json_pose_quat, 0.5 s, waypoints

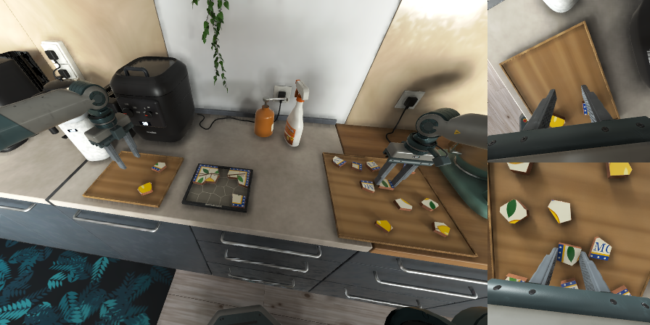R 514 -582 27, 0 0 -100, 25 97 0, 48. L 683 371 73, 0 0 -100, 86 -51 0, 56. Base. Head -6 46. Camera 136 -9 585, 69 -7 -72, -10 -99 0
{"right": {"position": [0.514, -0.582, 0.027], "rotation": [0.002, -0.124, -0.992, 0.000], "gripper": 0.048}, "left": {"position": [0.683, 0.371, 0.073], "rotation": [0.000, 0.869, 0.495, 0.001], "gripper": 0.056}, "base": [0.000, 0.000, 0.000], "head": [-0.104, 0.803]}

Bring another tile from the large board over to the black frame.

{"right": {"position": [0.516, -0.535, 0.066], "rotation": [0.000, -0.122, -0.993, 0.000], "gripper": 0.038}, "left": {"rotation": [0.001, 0.869, 0.495, 0.002]}, "head": [-0.101, 0.803]}
